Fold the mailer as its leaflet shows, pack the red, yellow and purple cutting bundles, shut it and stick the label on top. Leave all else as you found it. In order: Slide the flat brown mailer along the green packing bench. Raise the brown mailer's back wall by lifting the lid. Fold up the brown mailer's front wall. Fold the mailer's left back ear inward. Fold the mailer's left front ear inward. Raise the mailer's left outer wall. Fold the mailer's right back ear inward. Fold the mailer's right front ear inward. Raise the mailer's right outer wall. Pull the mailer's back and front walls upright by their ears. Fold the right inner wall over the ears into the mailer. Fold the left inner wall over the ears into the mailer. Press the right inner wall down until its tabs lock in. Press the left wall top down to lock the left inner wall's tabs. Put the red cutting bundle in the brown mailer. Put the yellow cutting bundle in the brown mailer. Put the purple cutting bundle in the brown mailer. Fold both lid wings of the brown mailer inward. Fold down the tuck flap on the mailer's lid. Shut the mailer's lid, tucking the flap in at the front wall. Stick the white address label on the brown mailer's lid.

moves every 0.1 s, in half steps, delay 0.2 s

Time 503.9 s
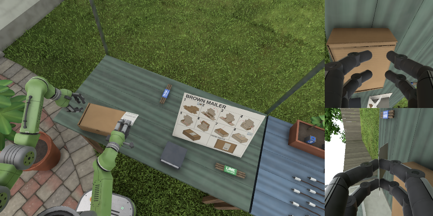C561 R462728351525531592492595470000t518496645i518506646m482506645r482496645e451703216 L393731380538591515517477596022t519519647i518481646m482481646r482519647e360698297

hold
hold
hold
hold
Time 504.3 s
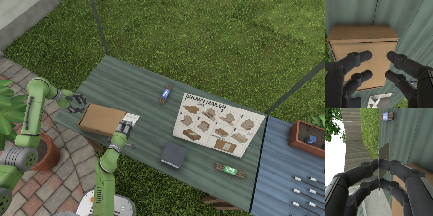C561 R462728351525531592492595470000t518496645i518506646m482506645r482496645e451703217 L394731380538591515517477596022t519519647i518481646m482481646r482519647e360698298

hold
hold
R458496502496500502500 L532500497496502498500
R411496507490500503500 L560506500492502495500
